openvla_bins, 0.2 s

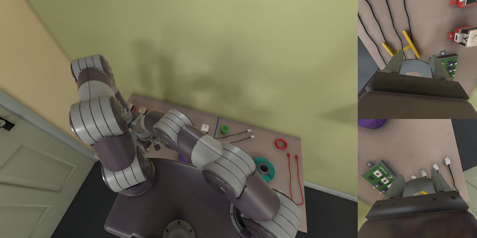R -149 140 844, 3 52 85, -62 68 -40, 69. L -264 58 886, -2 48 88, 63 -68 38, 69. Base. Camera 895, 0 -50 -86

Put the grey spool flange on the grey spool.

128 128 128 128 128 128 184 128 128 128 128 128 128 184 128 128 128
